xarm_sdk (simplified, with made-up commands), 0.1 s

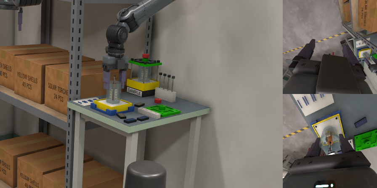R 197 -143 881, 0 0 -100, 35 -94 0, 59. L 392 279 1072, 0 0 -100, 0 -100 0, 94. Base. Camera -1610 219 1339, 94 -25 -25, -24 -97 8
right.set_servo_cartesian([196.8, -143.4, 881.4, 179.9, -0.1, 20.3])
right.set_gripper_position(534)
left.set_servo_cartesian([392.2, 279.0, 1072.4, -180.0, 0.0, 0.0])
left.set_gripper_position(850)
base.move(0.0, 0.0, 0.0)

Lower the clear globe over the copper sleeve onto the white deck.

right.set_servo_cartesian([196.3, -143.0, 878.4, 179.9, -0.1, 20.3])
right.set_gripper_position(490)
left.set_servo_cartesian([392.4, 279.2, 1072.4, -180.0, 0.0, 0.0])
